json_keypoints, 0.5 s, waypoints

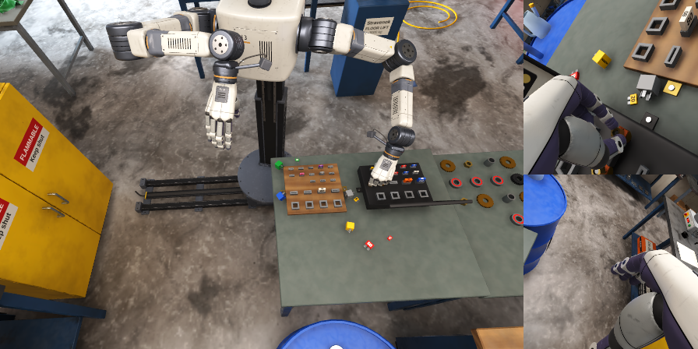R 520 18 1380, 0 0 -100, 100 0 0, 96, tips 15 -12 123, 21 106 124, 4 106 125, -13 107 122, -28 104 102. L 355 527 956, 0 1 -100, -95 32 0, 0, tips 17 -37 124, 16 -59 124, 7 -45 63, -10 -42 57, -22 -42 51. Base. Camera 1008 240 2019, -48 -14 -86, -22 98 -4
{"right": {"points": [520.3, 18.3, 1499.7, 462.3, 18.4, 1379.7, 578.3, 18.3, 1379.7], "thumb": [15.0, -12.0, 123.1], "index": [21.1, 105.6, 124.2], "middle": [4.0, 106.3, 125.3], "ring": [-12.5, 106.7, 121.6], "little": [-28.1, 104.4, 102.2]}, "left": {"points": [355.3, 525.9, 1076.4, 345.7, 530.1, 956.4, 365.1, 523.6, 956.4], "thumb": [17.1, -36.6, 123.5], "index": [15.8, -59.1, 124.4], "middle": [6.7, -45.0, 63.2], "ring": [-10.2, -42.0, 56.6], "little": [-21.6, -41.5, 51.4]}, "base": [0.0, 0.0, 0.000]}

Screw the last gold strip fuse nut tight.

{"right": {"points": [520.6, 18.7, 1499.7, 462.6, 18.8, 1379.7, 578.6, 18.7, 1379.7]}, "left": {"points": [355.1, 525.3, 1074.2, 343.3, 529.0, 954.2, 366.9, 521.4, 954.2], "thumb": [16.3, -34.2, 123.4], "index": [15.7, -61.7, 124.5], "middle": [6.7, -45.0, 63.1], "ring": [-10.4, -42.2, 56.4], "little": [-21.1, -41.6, 51.3]}}
